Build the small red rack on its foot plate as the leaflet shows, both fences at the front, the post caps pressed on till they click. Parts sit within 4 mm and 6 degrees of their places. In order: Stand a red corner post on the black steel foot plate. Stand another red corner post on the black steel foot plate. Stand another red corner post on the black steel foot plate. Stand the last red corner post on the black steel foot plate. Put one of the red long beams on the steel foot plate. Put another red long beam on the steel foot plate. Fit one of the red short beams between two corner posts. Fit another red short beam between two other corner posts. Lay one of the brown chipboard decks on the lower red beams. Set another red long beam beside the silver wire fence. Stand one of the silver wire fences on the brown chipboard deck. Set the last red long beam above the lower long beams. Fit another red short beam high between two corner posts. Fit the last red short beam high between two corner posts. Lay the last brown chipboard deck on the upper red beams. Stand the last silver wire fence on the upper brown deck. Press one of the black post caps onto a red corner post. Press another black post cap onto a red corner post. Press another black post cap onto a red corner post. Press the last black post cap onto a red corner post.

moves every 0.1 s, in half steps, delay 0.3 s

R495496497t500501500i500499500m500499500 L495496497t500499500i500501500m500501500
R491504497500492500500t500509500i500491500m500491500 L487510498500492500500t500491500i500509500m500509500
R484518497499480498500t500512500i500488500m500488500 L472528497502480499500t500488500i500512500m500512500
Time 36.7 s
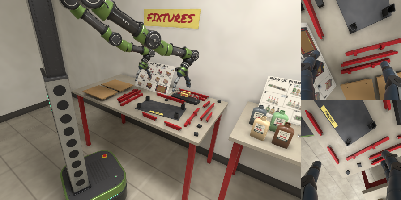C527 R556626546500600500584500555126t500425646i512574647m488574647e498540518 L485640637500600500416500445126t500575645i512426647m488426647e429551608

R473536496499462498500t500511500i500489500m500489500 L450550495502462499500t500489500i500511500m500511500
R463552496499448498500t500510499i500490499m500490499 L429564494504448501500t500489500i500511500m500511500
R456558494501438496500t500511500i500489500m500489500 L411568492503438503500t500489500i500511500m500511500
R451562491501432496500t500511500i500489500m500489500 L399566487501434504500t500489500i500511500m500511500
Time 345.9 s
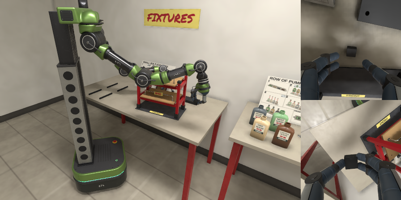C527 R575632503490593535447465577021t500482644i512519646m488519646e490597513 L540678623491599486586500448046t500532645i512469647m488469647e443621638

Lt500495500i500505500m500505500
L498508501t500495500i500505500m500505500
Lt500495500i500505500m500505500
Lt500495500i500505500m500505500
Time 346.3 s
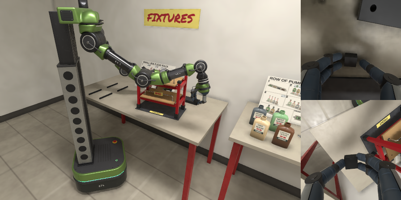C527 R575632503490593535447465577021t500482644i512519646m488519646e490597513 L540686623491599486585500447034t500526645i512474647m488475647e444621638

Lt500495500i500505500m500505500
Lt500498500i500505500m500502500
Lt500501500i500505500m500500499
L496500501i500502500
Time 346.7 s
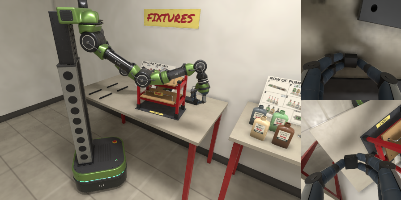C527 R575632503490593535447465577021t500482644i512519646m488519646e490597514 L540687623491599486585500448026t500521645i512475647m488479647e444620638

L496496499t500489496i500508498m500510497
L496478499t500478491i500516495m500518494
L498454501t500472486i500521492m500524491
L496416501t500474487
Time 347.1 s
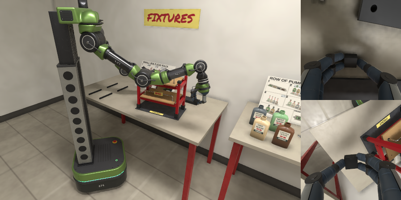C527 R575632503490593535447465577021t500482644i512519646m488519646e490597513 L540687623491599486585500448024t500520645i512478646m488480646e444621638

R497494503 L497384503498502501500t500480491i500516494m500520493
R504478518495498497500 L499360504496504501500t500483493i500514495m500518493
R513460534489496497500 L504348505495508504500t500481492i500516494m500520492
R521446546484492497500 L507342502497512503500t500478490i500519493m500523491
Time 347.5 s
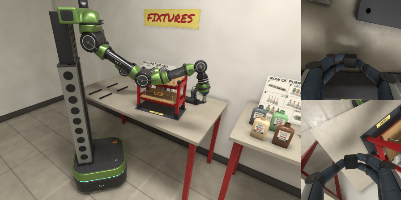C527 R575632503490593535447465577021t500482644i512519646m488519646e490597513 L540676623492599486585499447021t500517644i512479646m488480646e442621638

R523440549484492495500 L505340496499514503500t500476488i500521492m500525490
R521438550484492495500 L504340488501516502500
R520440548484492495500 L502340480501516502500
R520438548484492495500 L497342472503516501500t500476489
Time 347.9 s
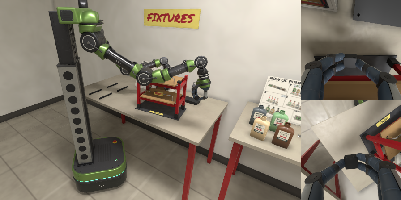C527 R578626509490595528444471578021t500482644i512519646m488519646e492594518 L541652623490598484582499443021t500517644i512479646m488480646e448617638

R519438551484492495500 L492346465503516503500
R520436554484492495500 L484354446505516503500
R520436554481494494500 L477364430505518503500t500478491i500519493m500523491
R520434553481494494500 L465384406503518503500t500484494i500514495m500518493
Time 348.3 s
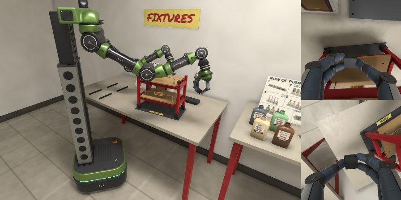C527 R582616516492598519440480577021t500482644i512519646m488519646e495590524 L541626619488598486577501436021t500517644i512479646m488480646e456609637

R517436551483492493500 L456406392503518503500
R513444544485492494500t500523491i500477490 L455430395503516503500
R510456537488494496500 L460450410503514501500
R506472523 L474470441
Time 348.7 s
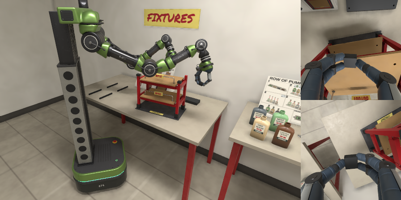C527 R586606524495599509436490576021t500482644i512519646m488519646e498584531 L537607605486598490570503429021t500518644i512479646m488480646e462602629

R503484514
L492494490
hold
L496498501498500501500
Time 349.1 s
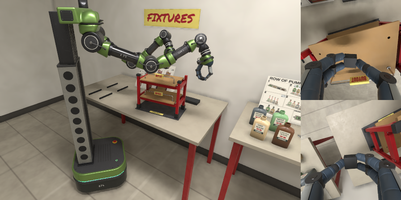C527 R588601529496600504434495575021t500480645i512518646m488518645e500581535 L532601594485599492566504425021t500518644i512479646m488480646e463599623

hold
hold
hold
R496498501 B498499504
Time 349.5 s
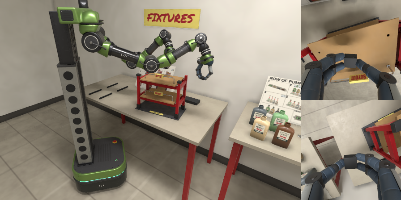C527 R588601529496600504434495575021t500480645i512518646m488518645e500580535 L532600593484598492566504425021t500518644i512479646m488480646e463599623

Rt500525489m500479491 B491495516
B481490533
B473484548
B467480559
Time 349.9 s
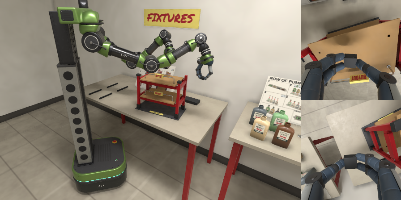C527 R588601532496600504433495574021t500480645i512518646m488518645e499580536 L531601595484598491567504426021t500518644i512479646m488480646e461599623

B463478565
B463478567
B466479563
B470482555
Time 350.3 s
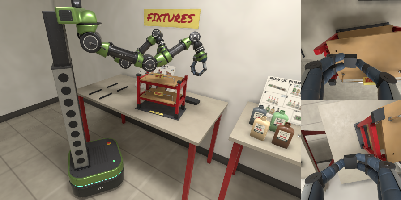C527 R581600556496600503421495561021t500480645i512518646m488518645e494581545 L514600609486598489578504438021t500518644i512479646m488480646e441600625

B477487542
B486492526
hold
hold
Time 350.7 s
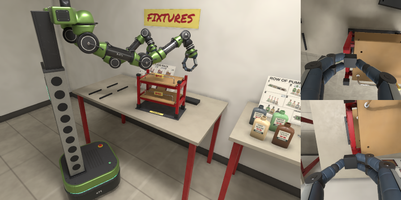C527 R571600578495600502412495548021t500480645i512518646m488518645e487580554 L497600619488598487588504452021t500518644i512479646m488480646e422599623

hold
hold
Lm500519493
hold
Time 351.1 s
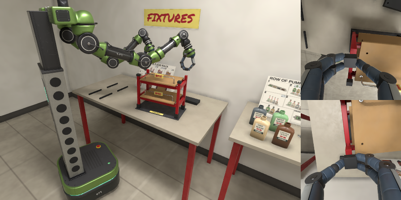C527 R571601581495600502411495546021t500480645i512518646m488518645e486580554 L496601621488598486588504454021t500518644i512479646m488480646e420599623

hold
hold
hold
hold
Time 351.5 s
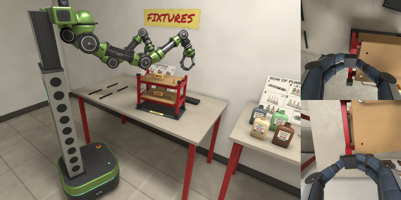C527 R570600581495600502411495546021t500480645i512518646m488518645e486580554 L495600620488598487588504453021t500518644i512479646m488481646e420599623

hold
hold
hold
R499512498 L499514498
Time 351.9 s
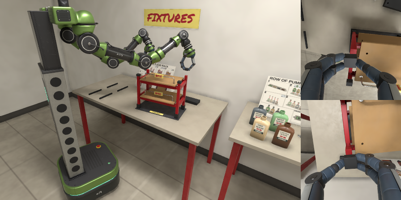C527 R571601581495600502411495546021t500480645i512518646m488518645e486580554 L495600621488598487588504453021t500518644i512479646m488481646e420599623

R501528496 L503530495
R501542496 L502544493
R501544496 L500546494502500499500
R497532497 L497532497
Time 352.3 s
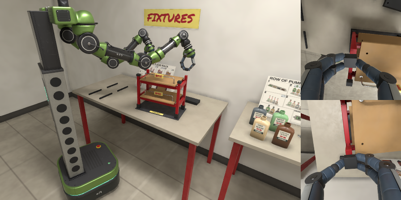C527 R571602581495600502411495546021t500480645i512518646m488518645e486581554 L495602620488598487588504453021t500518644i512479646m488481646e420600623

hold
R496504499
L496500501
hold
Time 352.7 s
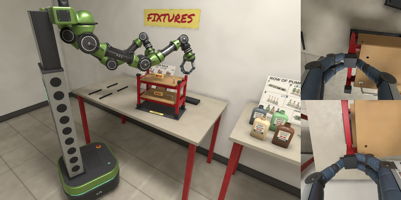C527 R571608580495600502411495546021t500480645i512518646m488518645e485584553 L496608619488598487588505453021t500518644i512479646m488481646e417603622

hold
R496500499499500496500 Lm500520492
R494504502498498494500
R494508502497498492500
R494512502
R496512501
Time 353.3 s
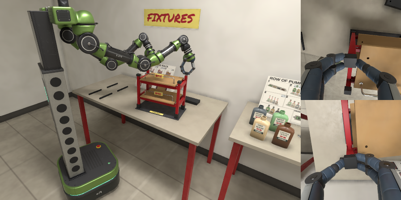C527 R571609580496600502411496546021t500480645i512518646m488518645e484585553 L496609619488599487588505453021t500518644i512479646m488481646e417603622

R496512501
R496514501
R496514499t500525488i500479491 Lt500484495
R496514499
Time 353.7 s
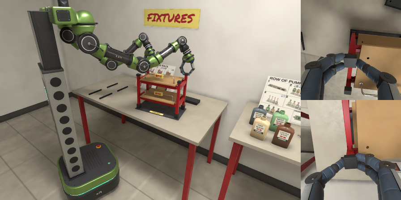C527 R571611580499600501411498545021t500480645i512518646m488518645e483587553 L496609619488599487588504453021t500518644i512479646m488481646e417603622

R497512499
R498512501 Lt500482493i500512496m500518492
R496514501
R496518501
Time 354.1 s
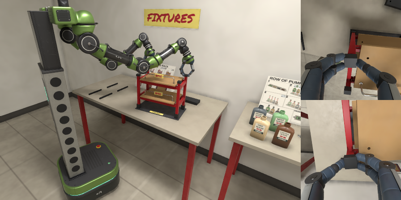C527 R571614580499600501411498545021t500481645i512519646m488518645e483589553 L496609619488599487588504453022t500519645i512480646m488482646e417603622

R496522499
R497524499 L500500500
R497526499
hold
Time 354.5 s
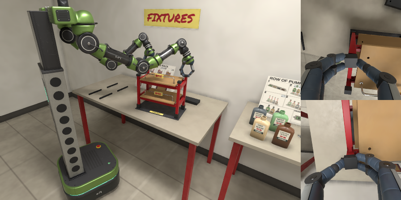C527 R571614580500600501411499545020t500481644i512518645m488518645e482589553 L495608619489599487588504453021t500520645i512480645m488482646e417603622

R500500500500500500500t500526488i500480493m500480493
R498500501
hold
hold
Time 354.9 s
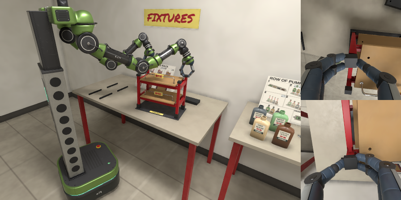C527 R571614580500600501411499546020t500481644i512518645m488518645e483589553 L495608619489599487588504453021t500520645i512480645m488482646e417603622

hold
hold
hold
hold
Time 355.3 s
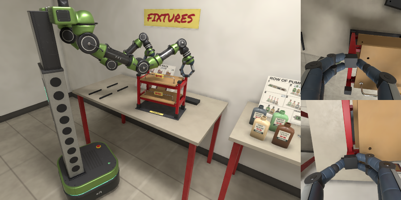C527 R571614580500600501411499545021t500481644i512519646m488519646e482589553 L496609619488599487588504453021t500520645i512480645m488482646e417603622

R496502499499500503500
L496502501496502493500t500481492i500511497m500517493
L496504501491502486500
L496506501491502486500
L496510501
L498512501
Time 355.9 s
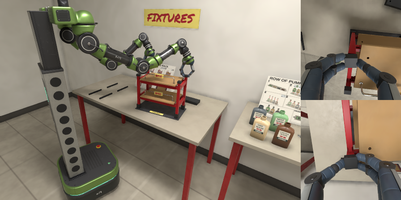C527 R571614580499600501411498545021t500481644i512519646m488519646e483589553 L496609619490599486588503453021t500519645i512480646m488482646e416604622

L498514501
L497514499
L497516499
L498516501
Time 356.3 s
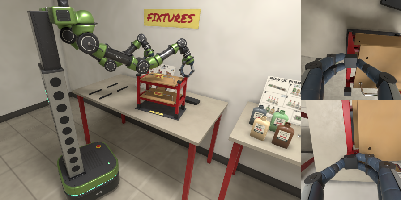C527 R571614580499600501411498545021t500481644i512519646m488519646e483589553 L496610619495598483588497452021t500519645i512479646m488481646e414607623

L498516501
L498514501
L496516501t500481492i500513496m500519492
L496520501t500478491i500515495m500522491
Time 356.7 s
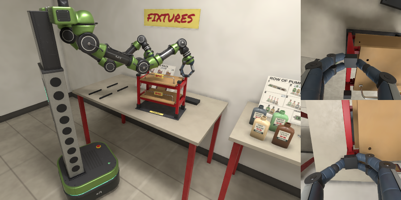C527 R571614580499600501411498545021t500481644i512519646m488519646e483589553 L496613619495598483588497452021t500519645i512479646m488481646e413608622

L498524501t500476489i500517494m500523490
L498524501500500500500t500475488i500518493m500524489
Lt500473487i500519493m500521493
R498500501 L498500501m500521493
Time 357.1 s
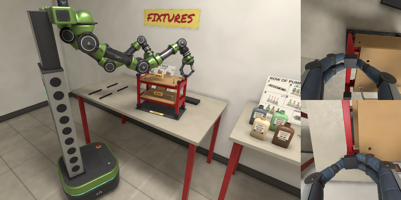C527 R571614580499600501411498545021t500481644i512519646m488519646e483588553 L496614619495598483588496452021t500518645i512480646m488481645e413608622

hold
hold
R498500501i500478491m500478491
hold
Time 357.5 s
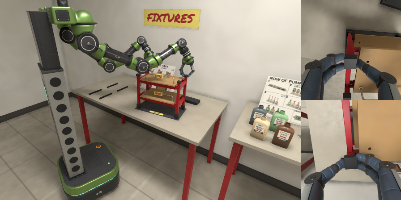C527 R571614580499600501411498546021t500481644i512519646m488519646e483588553 L496614619495598483588496452021t500518644i512480645m488481645e413608622

hold
L498498501
hold
hold
hold
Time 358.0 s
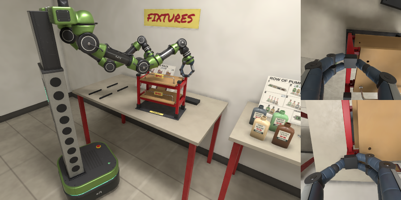C527 R571614580499600501411498545021t500481644i512519646m488519646e483588553 L496614619495598483588497452021t500518644i512479646m488481646e413608622

L498498501500500500500
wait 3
Rt500519492i500483494m500483494 L496500499499500498500t500480491i500515495m500517494
Rt500507498i500494498m500494498 L496502499t500493498i500505499m500506499
Rt500499500i500501500m500501500 Lt500501500i500499500m500499500
Rt500498500i500502500m500502500 L496502499t500502500i500498500m500498500
Rt500497500i500503500m500503500 Lt500503500i500497500m500497500
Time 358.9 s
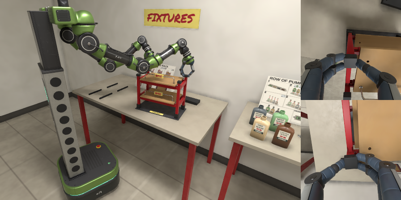C527 R571614580498600501411498545021t500481644i512519646m488519646e483588553 L496614619495598484588497452021t500518644i512479646m488481646e413608622

R498496501t500496500i500504500m500504500 L496498501t500503500i500496500m500496500
R497480499t500491500i500509500m500509500 L496482501t500510500i500491500m500491500
R496458499t500492501 L496462501i500494500
R496430499 L496432499
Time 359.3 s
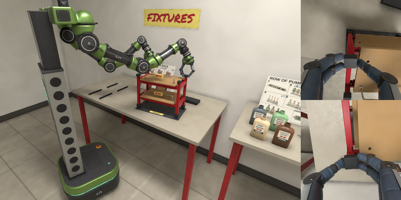C527 R571614580498600501411498545027t500478644i512522646m488522646e483589553 L496614619495598483588497452027t500522645i512477646m488478646e413608622

R497410492t500497501 L494410506
R510402459 L487404542t500501501
R523408423 L476408580
R530424406 L471426598
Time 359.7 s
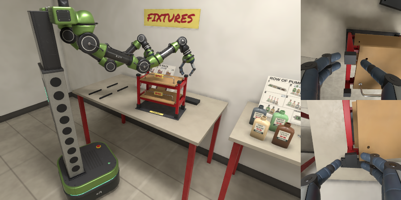C527 R571608580499600501411498546043t500470645i512530646m488530646e484585554 L496607619495598483588496452044t500531645i512470646m488470646e416604623

R526442413 L473442589
R517462442 L480464561
hold
hold
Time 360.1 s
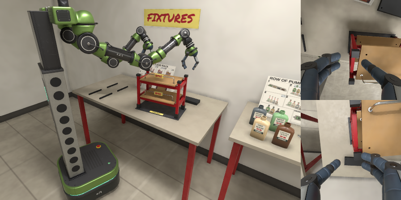C527 R575594569499600501411498546045t500469646i512530646m488530646e490579548 L493594631495598483588496452045t500531646i512470646m488470646e419597631

R497496497
hold
hold
hold
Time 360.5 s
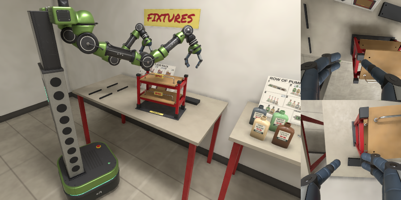C527 R577591564498600501411498545045t500469646i512530646m488530646e491577546 L491590636495598483588496452045t500531646i512470646m488470646e420596634

hold
hold
hold
hold
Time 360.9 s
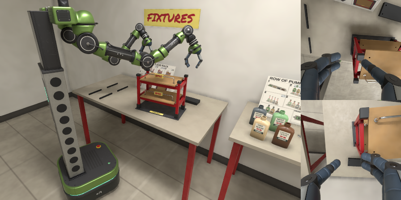C527 R577591563498600501411498545045t500469646i512530646m488530646e491577546 L492590636495598483588496452045t500531646i512470646m488470646e420596634

hold
hold
hold
